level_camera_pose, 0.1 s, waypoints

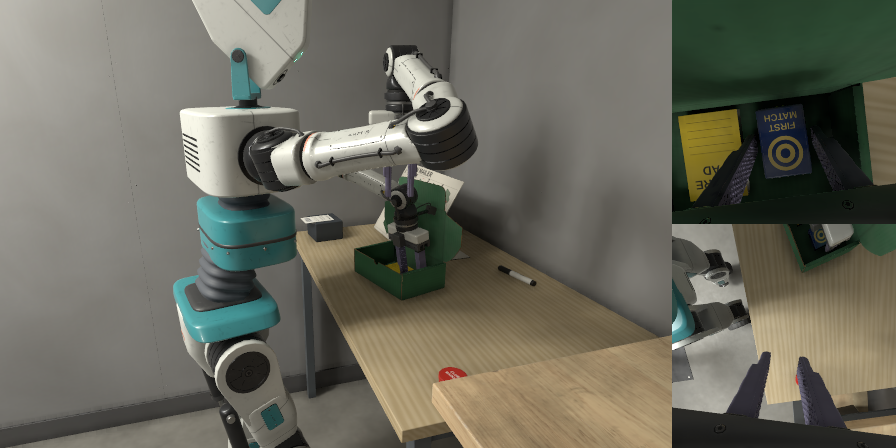R 130 213 925, 0 100 0, 100 0 -4, 35. L 217 545 1208, 15 99 9, 51 0 -86, 70. Base. Camera 1342, -1 29 96, 100 2 0
R533553481500600500600500496035 L554636552515599509551500414070 B500500500

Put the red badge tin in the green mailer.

R538563479503600501597497475035 L554621552515598509551500414035 B500500501
